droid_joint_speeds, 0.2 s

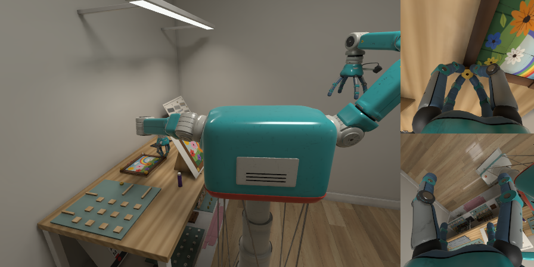R joints 18 146 1 107 -31 93 105, 278 -395 465, 0 0 -100, 0 100 0, 126, tips 0 -73 123, 72 0 123, 0 72 123, -72 0 123. L joints 49 69 -60 63 -92 75 142, 482 557 37, -1 0 -100, -76 65 1, 16, tips 0 16 122, 15 0 122, 0 -14 122, -15 0 122. Torso joints 521. Base. Camera -747 111 654, 93 15 -35, 14 -99 -4

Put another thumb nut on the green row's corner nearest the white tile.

[0.00, 0.00, 0.00, 0.00, 0.00, 0.00, 0.00, 0.00, 0.000, 0.000, 0.000, 0.000, 0.000, 0.000, 0.000, 0.000, 0.000, 0.000, 0.000, 0.000, -0.02, 0.04, 0.00, 0.06, 0.01, -0.06, -2.04, 0.99, 0.000, 0.000, 0.000, 0.000, 0.000, 0.000, 0.000, 0.000, 0.000, 0.005, 0.000, 0.002, 0.000, 0.000, 0.000, 0.00]
